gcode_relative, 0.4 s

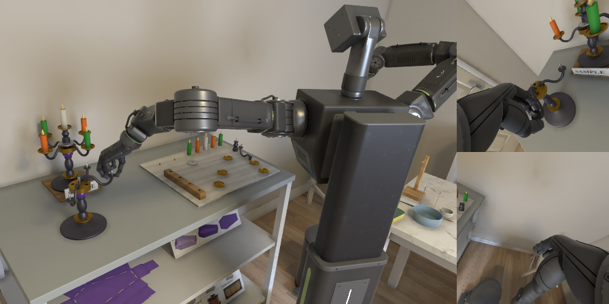R 482 -300 1184, 0 0 -100, 100 0 0, 81, tips 13 -10 103, 18 89 104, 3 90 105, -11 90 102, -24 88 86. L 177 665 1012, 2 3 -100, 5 -100 -3, 15, tips 14 -26 104, 21 -54 105, 5 -54 105, -8 -36 47, -18 -35 42. Base. Camera -803 594 1543, 87 -25 -42, -24 -97 9

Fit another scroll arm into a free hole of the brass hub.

T2 G91 G1 X0.0 Y0.0 Z-14.4 A0.0 B0.0 C0.0 S0.8
